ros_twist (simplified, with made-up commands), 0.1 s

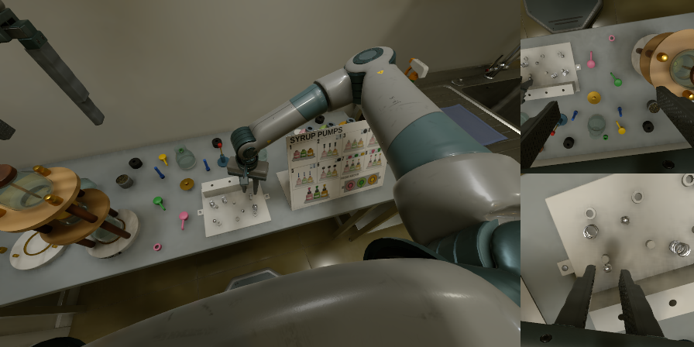R 479 -73 860, 0 0 -100, 45 89 0, 32. L 455 260 1280, 0 0 -100, 0 100 0, 128. Base. Head -15 55. Camera 125 -17 1485, 55 -15 -82, -26 -97 0

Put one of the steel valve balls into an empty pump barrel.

right_twist: {linear: {x: 0.001, y: -0.011, z: 0.000}, angular: {x: 0.00, y: 0.00, z: 0.00}}
right_gripper: {position: 0.032}
left_twist: {linear: {x: 0.000, y: 0.000, z: 0.000}, angular: {x: 0.00, y: 0.00, z: 0.00}}
left_gripper: {position: 0.128}
cmd_vel: {linear: {x: 0.000, y: 0.000}, angular: {z: 0.00}}
head: {pan: 0.00, tilt: 0.00}
